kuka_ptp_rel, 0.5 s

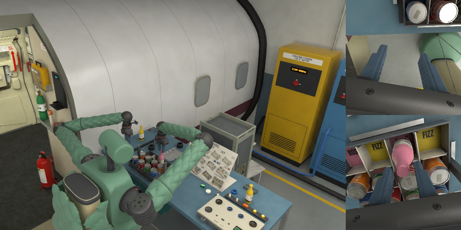R joints 110 0 -108 89 111 -73 83, 684 277 162, 0 0 -100, 0 -100 0, 33. L joints 91 88 -75 133 101 -102 32, 500 461 240, 0 0 -100, -25 -97 0, 50. Torso joints 662. Base. Camera -604 -1103 1447, 63 62 -46, 71 -70 3

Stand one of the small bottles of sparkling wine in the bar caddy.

R: PTP_REL {A1 2.72, A2 9.80, A3 -0.68, A4 6.14, A5 0.55, A6 -1.10, A7 -4.03}
R: GRIP(50.0)
L: PTP_REL {A1 -0.04, A2 -0.01, A3 -0.04, A4 -0.09, A5 -0.04, A6 0.04, A7 -0.08}
